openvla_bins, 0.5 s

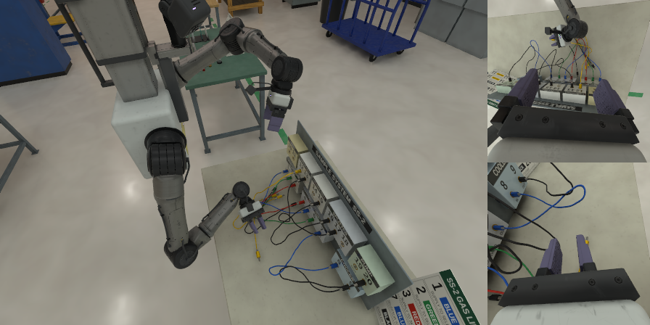R 64 273 962, 45 87 -18, -87 39 -28, 28. L 95 -141 803, -22 84 50, -6 -52 85, 94. Base. Camera 1033, -6 -67 -74

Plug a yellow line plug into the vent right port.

119 180 159 130 168 172 75 128 128 128 128 128 128 255 128 128 128
